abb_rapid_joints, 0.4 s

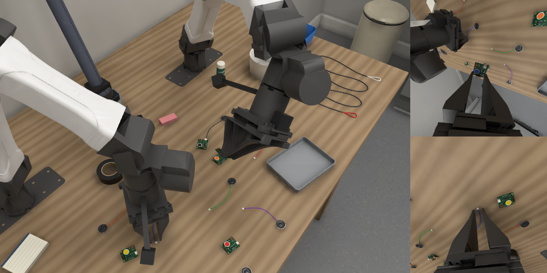R joints 29 9 119 51 90 -117, 351 -182 14, 0 0 -100, -56 -83 0, 16. L joints 29 28 72 55 57 14, 399 -7 145, 4 -65 -76, 40 71 -58, 24. Camera 634 -379 692, -41 52 -75, 79 62 0
T_ROB_R: MoveAbsJ [29.2,9.5,119.4,51.2,89.8,-116.6], vmax, fine, tool0;
T_ROB_R: g_MoveTo 16.2;
T_ROB_L: MoveAbsJ [29.4,28.0,72.0,55.1,57.2,14.1], vmax, fine, tool0;
T_ROB_L: g_MoveTo 23.5;

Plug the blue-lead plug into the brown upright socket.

T_ROB_R: MoveAbsJ [29.2,9.7,119.6,50.8,89.8,-116.6], vmax, fine, tool0;
T_ROB_L: g_MoveTo 13.5;
